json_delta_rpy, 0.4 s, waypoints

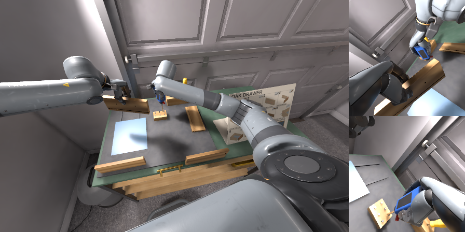R 666 -124 200, 2 -8 -100, 98 21 0, 37, tips 17 21 123, 26 71 125, 6 76 125, -14 67 121. L 601 56 268, 1 0 -100, -86 51 0, 11, tips 17 -34 123, 25 -62 124, 6 -62 125, -14 -61 121. Base. Camera 125 -26 635, 62 -22 -75, -33 -94 0

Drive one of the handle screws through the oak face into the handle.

{"right": {"position": {"x": -0.7, "y": -2.8, "z": 1.7}, "rotation": {"roll": -0.1, "pitch": -0.1, "yaw": 0.0}, "grip": 0.23, "thumb": {"thumb_x": 6.0, "thumb_y": 43.1, "thumb_z": -18.1}, "index": {"index_x": -2.9, "index_y": -31.8, "index_z": -12.3}, "middle": {"middle_x": 0.0, "middle_y": -21.0, "middle_z": -7.9}, "ring": {"ring_x": -1.0, "ring_y": -0.1, "ring_z": 0.0}}, "left": {"position": {"x": -0.8, "y": -0.1, "z": 1.2}, "rotation": {"roll": 0.0, "pitch": -0.1, "yaw": 0.0}, "grip": 0.00, "thumb": {"thumb_x": 6.9, "thumb_y": -41.1, "thumb_z": -23.1}, "index": {"index_x": -2.0, "index_y": 27.8, "index_z": -13.9}, "middle": {"middle_x": 0.0, "middle_y": 14.8, "middle_z": -6.5}, "ring": {"ring_x": 0.0, "ring_y": 5.9, "ring_z": -2.0}}, "base": {"forward": -0.1, "left": 0.0, "turn_left": 0.0}}
